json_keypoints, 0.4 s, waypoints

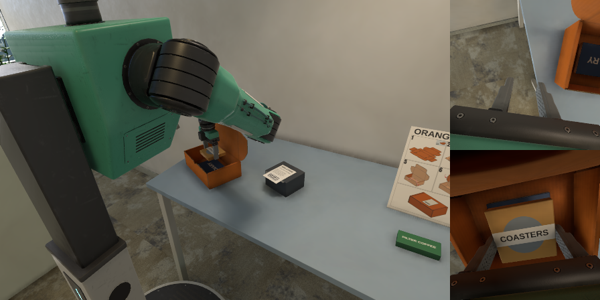R 529 124 100, 0 0 -100, -41 -91 0, 89. L 557 369 178, 23 -10 -97, -41 -91 -1, 37. Base. Camera -272 -607 712, 68 55 -49, 59 -80 -8
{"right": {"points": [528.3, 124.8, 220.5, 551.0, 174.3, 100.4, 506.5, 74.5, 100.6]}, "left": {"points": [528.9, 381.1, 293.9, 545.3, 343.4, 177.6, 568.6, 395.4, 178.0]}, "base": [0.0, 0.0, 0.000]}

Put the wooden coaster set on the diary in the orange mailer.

{"right": {"points": [525.4, 123.2, 158.6, 546.8, 169.5, 38.6, 505.4, 76.4, 38.6]}, "left": {"points": [528.9, 381.2, 293.9, 545.3, 343.5, 177.6, 568.6, 395.5, 178.0]}}
